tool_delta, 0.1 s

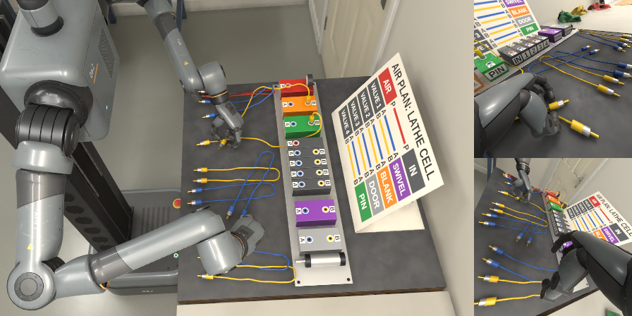R -31 1001 388, -1 100 0, 54 0 84, 39, tips 17 9 116, 27 84 117, 6 44 75, -13 40 67. L -94 1137 780, -30 89 -35, -87 -9 49, 14, tips 17 -25 107, 26 -67 109, 6 -43 75, -13 -41 67. Base. Camera 1137, -4 84 54, 100 5 0

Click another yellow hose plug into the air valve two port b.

R500500500500500500501t500500500i500500500m500500500r500500500 L500500499500500500499t500500500i500500500m500500500r500500499
